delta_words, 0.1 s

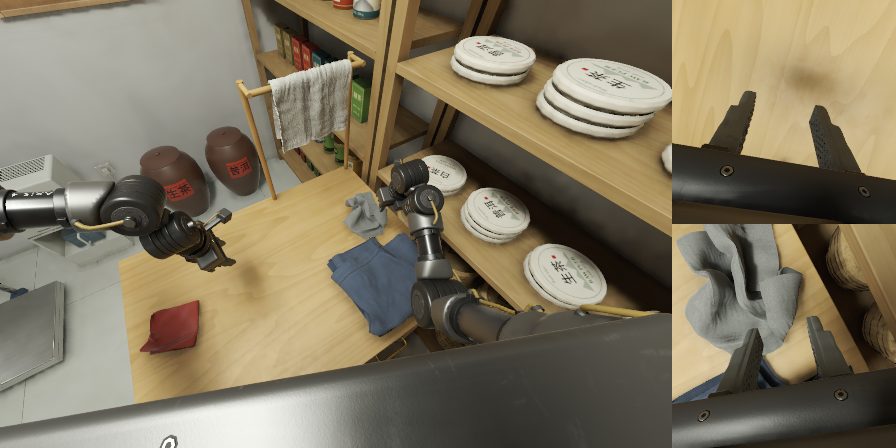R 176 633 524, -4 95 31, 97 -3 23, 42. L -297 585 322, 6 94 33, 57 24 -79, 51. Base. Head -9 54. Camera 1545, 0 81 58, 100 0 0

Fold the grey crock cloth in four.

R left 24 near 3 ccw 2 L left 3 up 1 near 3 tipaway 0 B507500486 E499500
